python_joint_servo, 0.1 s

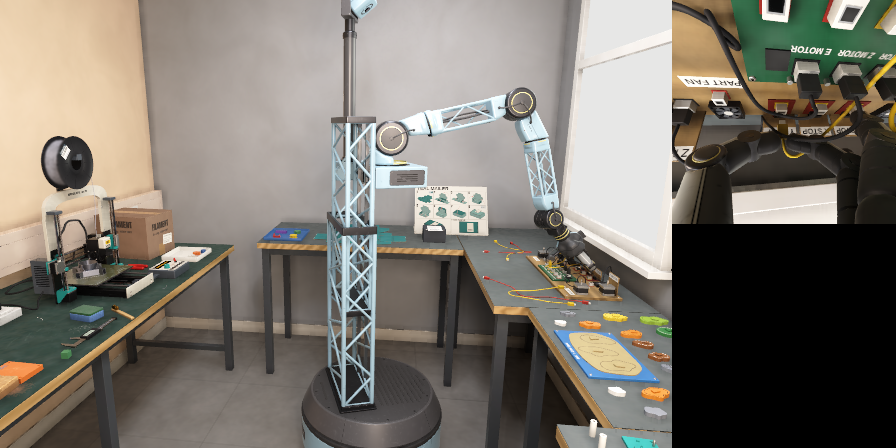R joints 13 70 -6 97 -17 -32 -69, 847 -217 66, 68 -9 -72, 23 97 10, 6, tips 0 -16 159, 30 95 176, 0 13 161, -30 92 178. Torso joints 739. Base. Camera -506 -1774 635, 19 96 -21, 98 -19 0
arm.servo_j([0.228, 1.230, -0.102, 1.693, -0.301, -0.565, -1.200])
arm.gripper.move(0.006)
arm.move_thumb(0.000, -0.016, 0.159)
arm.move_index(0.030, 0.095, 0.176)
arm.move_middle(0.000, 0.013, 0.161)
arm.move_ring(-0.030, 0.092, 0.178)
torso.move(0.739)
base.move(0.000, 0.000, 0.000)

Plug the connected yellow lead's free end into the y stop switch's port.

arm.servo_j([0.228, 1.232, -0.102, 1.691, -0.301, -0.565, -1.200])
arm.gripper.move(0.000)
arm.move_thumb(0.000, -0.006, 0.153)
arm.move_index(0.030, 0.092, 0.177)
arm.move_middle(0.000, -0.003, 0.152)
arm.move_ring(-0.030, 0.091, 0.178)
